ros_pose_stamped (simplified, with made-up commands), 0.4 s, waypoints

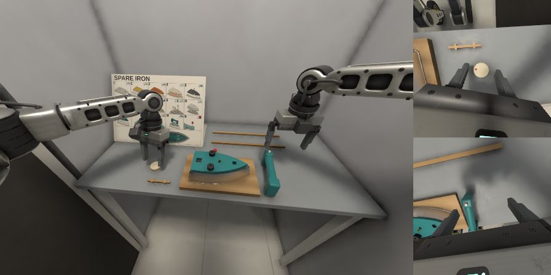R 499 -225 113, 0 0 -100, 3 -100 0, 110. L 452 232 47, -27 8 -96, 30 95 0, 58. Base. Camera 126 8 417, 79 7 -61, 9 -100 0
right_pose: {position: {x: 0.4988, y: -0.2254, z: 0.1127}, orientation: {x: 1.000, y: 0.016, z: -0.001, w: 0.002}}
right_gripper: {position: 0.1098}
left_pose: {position: {x: 0.4524, y: 0.2316, z: 0.0474}, orientation: {x: -0.152, y: -0.978, z: -0.020, w: 0.140}}
left_gripper: {position: 0.0580}
base: {forward: 0.0000, left: 0.0000, turn_left: 0.000}

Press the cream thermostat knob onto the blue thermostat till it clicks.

left_pose: {position: {x: 0.4545, y: 0.2323, z: 0.0176}, orientation: {x: -0.152, y: -0.978, z: -0.020, w: 0.140}}
base: {forward: -0.0001, left: 0.0000, turn_left: 0.000}
